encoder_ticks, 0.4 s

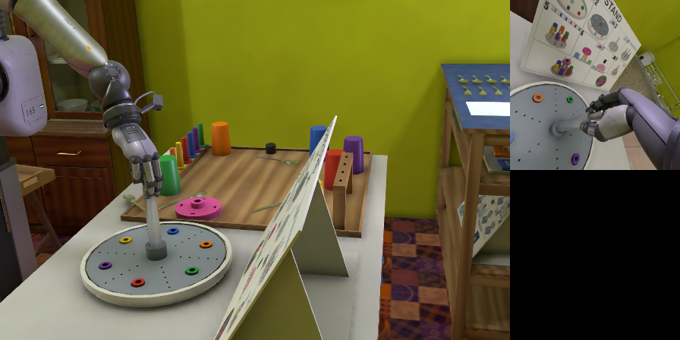R joints 150 11 -7 103 -67 -26 88, 539 -301 955, 0 0 -100, 71 -70 0, 15, tips 14 25 104, 20 52 105, 5 52 105, -8 35 48. Torso joints 724. Base. Camera 944 -1129 1336, -23 90 -37, 97 23 -4
3750,2178,1971,3225,1283,1747,3054,15,14,25,104,20,52,105,5,52,105,-8,35,48,724,0,0,2048

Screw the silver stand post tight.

3596,2078,1986,2975,1590,1333,3348,0,14,37,100,19,44,102,5,46,102,-8,36,47,724,0,0,2048
